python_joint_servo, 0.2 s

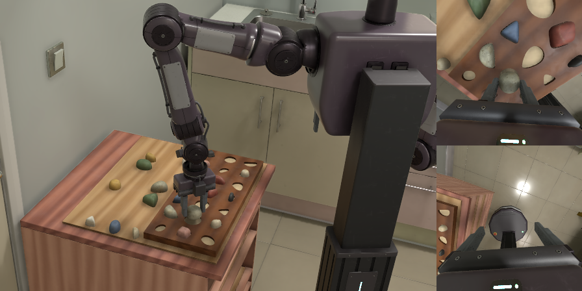R joints -1 1 -31 115 0 -114 31, 373 -44 983, 0 0 -100, 0 -100 0, 110. L joints 4 105 -89 123 -5 -18 -69, 92 430 869, 0 -1 -100, 32 -95 1, 46. Torso joints 867. Base. Camera -1308 551 1915, 85 -11 -51, -10 -99 5
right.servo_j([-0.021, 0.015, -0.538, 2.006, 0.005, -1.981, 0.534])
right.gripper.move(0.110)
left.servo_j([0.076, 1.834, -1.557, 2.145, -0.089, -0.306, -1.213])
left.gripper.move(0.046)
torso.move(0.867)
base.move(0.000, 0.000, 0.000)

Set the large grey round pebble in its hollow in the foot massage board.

left.servo_j([0.072, 1.790, -1.557, 2.108, -0.085, -0.314, -1.214])
left.gripper.move(0.041)
